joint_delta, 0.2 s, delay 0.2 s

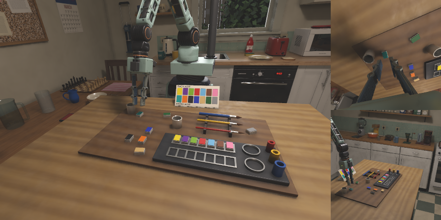R joints 21 30 9 110 -6 24 -3, 553 -114 86, 27 -3 -96, 9 100 0, 28. Torso joints 434. Base. Camera 1168 230 383, -84 -30 -45, -32 95 -4

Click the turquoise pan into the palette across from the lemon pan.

R491538489498493466505500 B500500500
